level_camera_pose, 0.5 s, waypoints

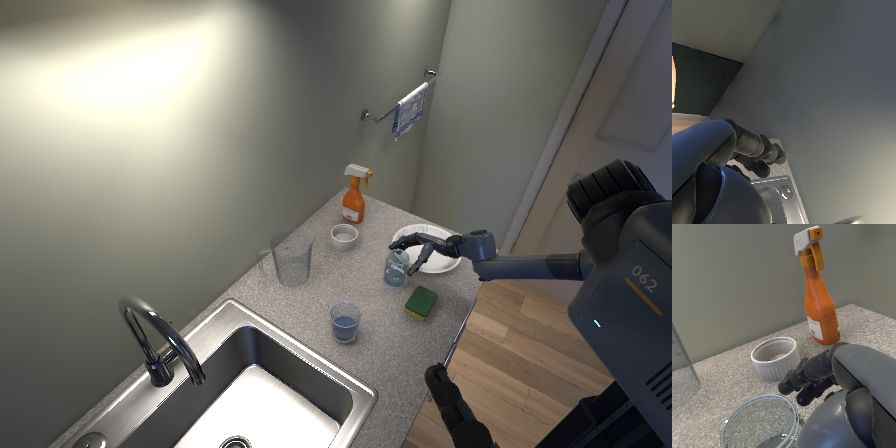R 219 822 783, -74 61 -28, -36 -1 93, 87, tips 17 -3 124, 28 99 125, 6 101 125, -17 99 121. L 40 291 99, -49 35 80, 72 -36 60, 96, tips 17 13 122, 29 -106 124, 6 -107 125, -18 -107 121. Camera 910, 2 66 75, 100 -3 0
R555706446426561472464499593087t500500500i500500500m500500500r500500500 L510573275451535580572464560096t500500500i500500500m500500500r500500500

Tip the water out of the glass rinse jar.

R551707444426561472464499593087t500498500i500500499m500498500
